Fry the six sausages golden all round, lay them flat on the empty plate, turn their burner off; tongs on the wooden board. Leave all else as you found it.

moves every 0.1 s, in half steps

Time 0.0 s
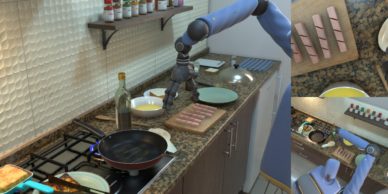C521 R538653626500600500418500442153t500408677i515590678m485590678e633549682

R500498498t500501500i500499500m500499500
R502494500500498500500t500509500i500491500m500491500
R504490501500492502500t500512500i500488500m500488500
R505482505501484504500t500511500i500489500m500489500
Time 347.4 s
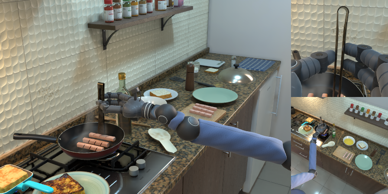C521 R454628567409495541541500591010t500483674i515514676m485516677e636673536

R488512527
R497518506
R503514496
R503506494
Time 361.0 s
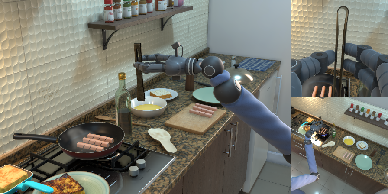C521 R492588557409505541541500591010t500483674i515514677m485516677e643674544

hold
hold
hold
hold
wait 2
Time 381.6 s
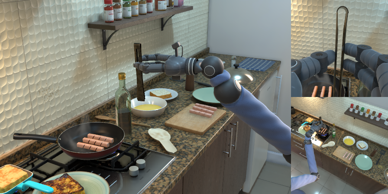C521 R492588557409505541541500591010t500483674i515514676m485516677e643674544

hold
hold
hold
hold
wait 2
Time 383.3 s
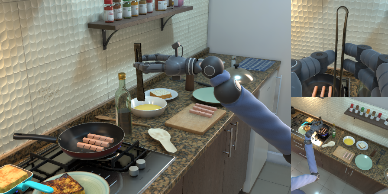C521 R492588557409505541541500591010t500483674i515514676m485516677e643674544

hold
hold
hold
hold
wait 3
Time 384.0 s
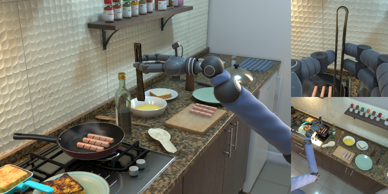C521 R492588557409505541541500591010t500483674i515514676m485516677e643674544

hold
hold
hold
hold
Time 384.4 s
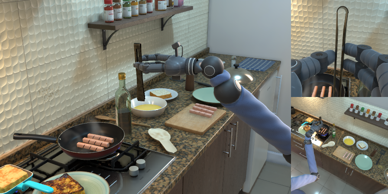C521 R492588557409505541541500591010t500483674i515514676m485516677e643674544

hold
hold
hold
hold
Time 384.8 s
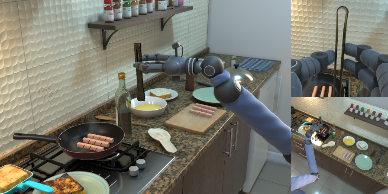C521 R492588557409505541541500591010t500483674i515514676m485516677e643674544

hold
hold
hold
hold
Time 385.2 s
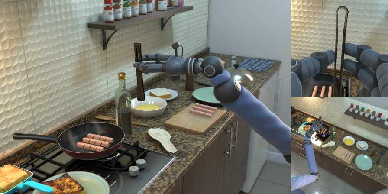C521 R492588557409505541541500591010t500483674i515514676m485516677e643674544

hold
hold
hold
hold
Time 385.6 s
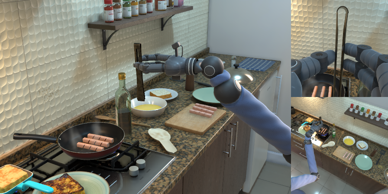C521 R492588557409505541541500591010t500483674i515514676m485516677e643674544

hold
hold
hold
hold
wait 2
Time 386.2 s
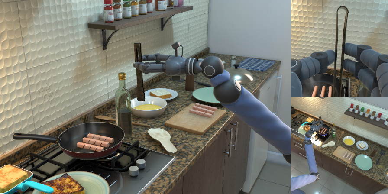C521 R492588557409505541541500591010t500483674i515514676m485516677e643674544

hold
hold
hold
hold
hold
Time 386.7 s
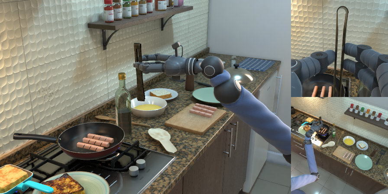C521 R492588557409505541541500591010t500483674i515514676m485516677e643674544

hold
hold
Rt500519491i500484493
hold
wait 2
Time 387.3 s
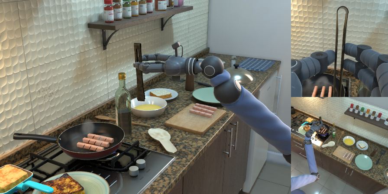C521 R492588557409505541541500591010t500483674i515514676m485516677e643674544

hold
hold
hold
hold
hold
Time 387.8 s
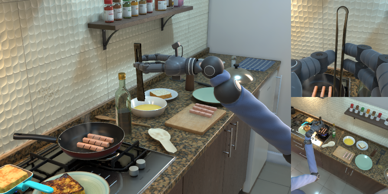C521 R492588557409505541541500591010t500483674i515514676m485516677e643674544

hold
hold
hold
hold
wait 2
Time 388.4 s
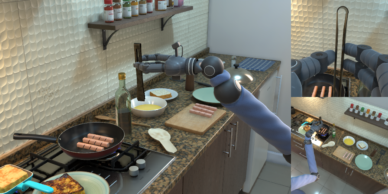C521 R492588557409505541541500591010t500483674i515514676m485516677e643674544

hold
hold
hold
hold
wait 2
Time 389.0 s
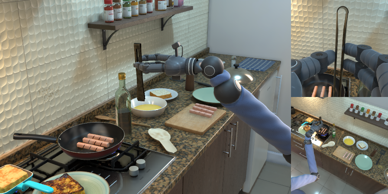C521 R492588557409505541541500591010t500483674i515514676m485516677e643674544

hold
hold
hold
hold
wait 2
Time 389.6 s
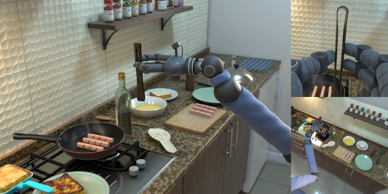C521 R492588557409505541541500591010t500483674i515514676m485516677e643674544

hold
hold
hold
hold
hold
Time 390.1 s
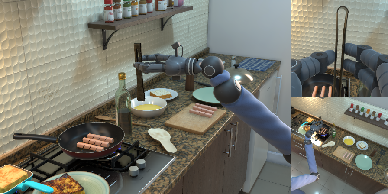C521 R492588557409505541541500591010t500483674i515514676m485516677e643674544

hold
hold
hold
hold
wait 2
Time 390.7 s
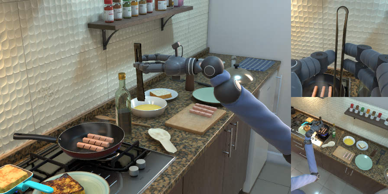C521 R492588557409505541541500591010t500483674i515514676m485516677e643674544

hold
hold
hold
hold
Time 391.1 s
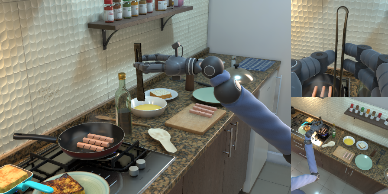C521 R492588557409505541541500591010t500483674i515514676m485516677e643674544

hold
hold
hold
hold
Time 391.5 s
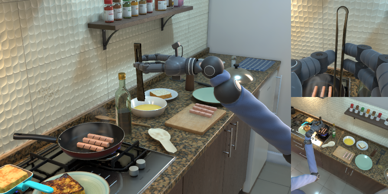C521 R492588557409505541541500591010t500483674i515514676m485516677e643674544

hold
hold
hold
hold
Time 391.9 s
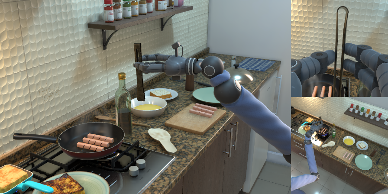C521 R492588557409505541541500591010t500483674i515514676m485516677e643674544

hold
hold
hold
hold
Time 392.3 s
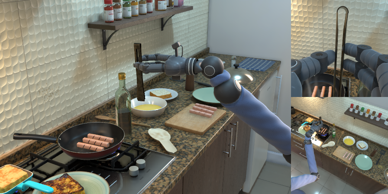C521 R492588557409505541541500591010t500483674i515514676m485516677e643674544

hold
hold
hold
hold
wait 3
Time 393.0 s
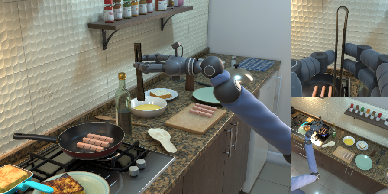C521 R492588557409505541541500591010t500483674i515514676m485516677e643674544

hold
hold
hold
hold
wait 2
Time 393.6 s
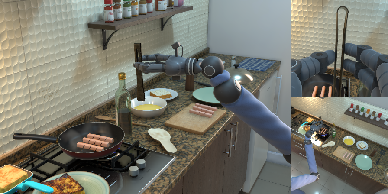C521 R492588557409505541541500591010t500483674i515514676m485516677e643674544

hold
hold
hold
hold
hold
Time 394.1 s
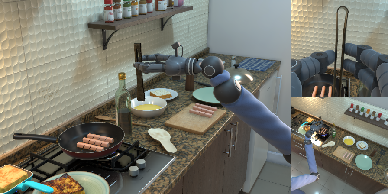C521 R492588557409505541541500591010t500483674i515514676m485516677e643674544

hold
hold
hold
hold
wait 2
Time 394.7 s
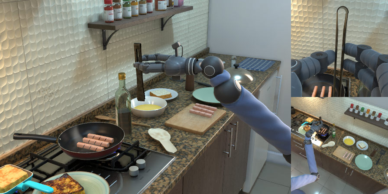C521 R492588557409505541541500591010t500483674i515514676m485516677e643674544

hold
hold
hold
hold
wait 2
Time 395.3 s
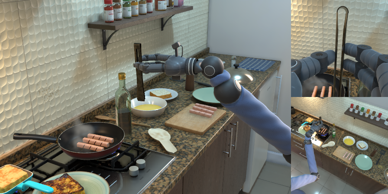C521 R492588557409505541541500591010t500483674i515514676m485516677e643674544

hold
hold
hold
hold
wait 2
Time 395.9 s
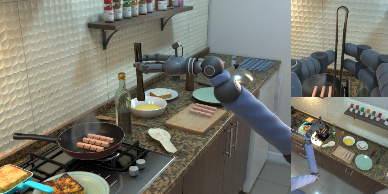C521 R492588557409505541541500591010t500483674i515514676m485516677e643674544

hold
hold
hold
hold
hold
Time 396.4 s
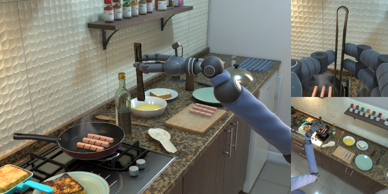C521 R492588557409505541541500591010t500483674i515514676m485516677e643674544

hold
hold
hold
hold
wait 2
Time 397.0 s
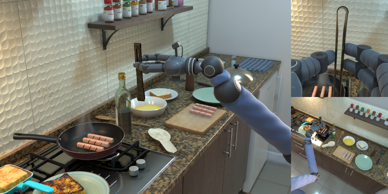C521 R492588557409505541541500591010t500483674i515514676m485516677e643674544

hold
hold
hold
hold
